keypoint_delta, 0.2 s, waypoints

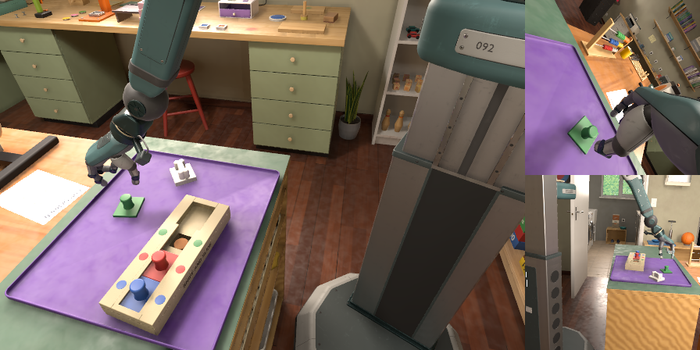R -329 471 550, -3 98 19, -100 -2 -6, 35, tips 15 12 125, 15 81 126, 6 43 74. Base. Camera 568, -2 64 76, 100 2 0

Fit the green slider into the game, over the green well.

R497532502503497512494498506t500499500i500501500m500500500 B500500500
